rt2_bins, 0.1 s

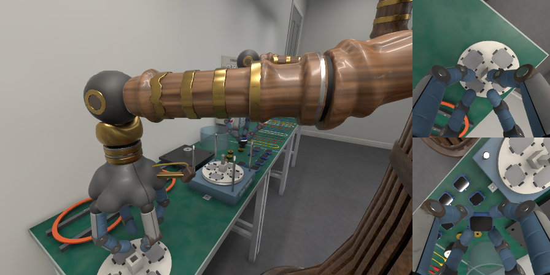R 431 -148 951, 1 0 -100, 100 4 1, 43, tips 0 -32 178, 31 0 178, 0 31 178, -32 0 178. L 433 375 880, 0 -1 -100, -98 18 0, 34, tips 0 27 179, 27 0 179, 0 -27 179, -27 0 179. Camera 155 545 1205, 51 -79 -34, -84 -55 1

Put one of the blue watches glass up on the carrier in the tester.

0 129 145 132 128 127 98 218 128 128 128 128 128 128 128 128 128 128 128 128 128 132 126 128 127 130 210 128 128 128 128 128 128 128 128 128 128 128 128
